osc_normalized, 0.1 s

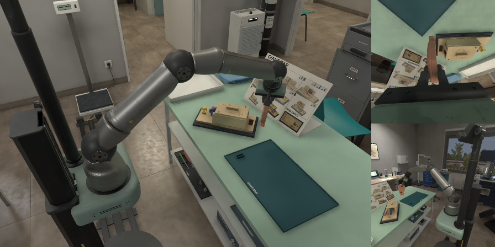R 751 6 271, 32 37 -87, -76 65 0, 20. Base. Camera 48 -720 920, 31 71 -63, 91 -42 -2

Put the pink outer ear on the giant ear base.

[0.053, 0.159, -0.007, 0.004, -0.002, -0.019, 1.00, 0.000, 0.000, 0.000]
